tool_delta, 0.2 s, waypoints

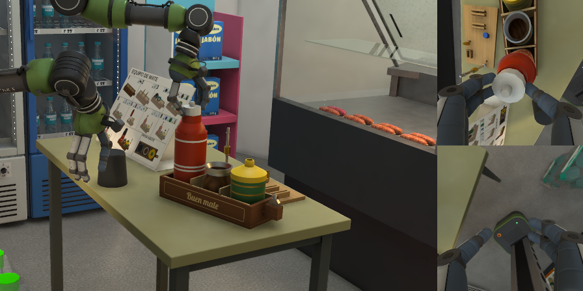R -258 474 1403, 0 100 0, -43 0 -90, 56, tips 0 -37 146, 12 36 147, -12 35 147. L -56 407 1770, 18 97 14, -77 23 -60, 41, tips 0 29 144, 12 -30 146, -12 -29 146. Base. Camera 666, 1 28 96, 100 -5 0

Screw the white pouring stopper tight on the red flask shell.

R500500500t500500500i500500501m500500500 L499500499500514560485t500471488i500524493m500522493 B500500500
